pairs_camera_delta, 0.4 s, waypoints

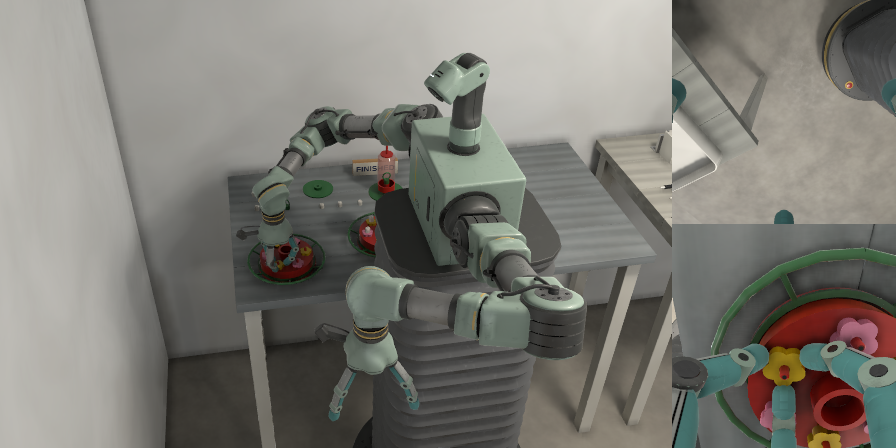R -160 105 2006, 2 79 61, 29 -59 75, 28, tips 0 -21 147, 19 11 147, -20 11 146. L 61 299 1310, 2 79 61, -15 -60 78, 142, tips 0 82 147, 71 -41 147, -71 -41 147. Base. Camera 1352, -2 -79 -61

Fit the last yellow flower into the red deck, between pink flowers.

R: position x=+0 y=-1 z=-1 rotation rx=-0.4 ry=-0.2 rz=-0.5 grip=+8 thumb thumb_x=+0 thumb_y=-4 thumb_z=+0 index index_x=+3 index_y=+2 index_z=+0 middle middle_x=-2 middle_y=+1 middle_z=+0 | L: position x=+0 y=+0 z=+0 rotation rx=-0.1 ry=+0.0 rz=+0.0 | base forward=+0 left=+0 turn_left=+0.0
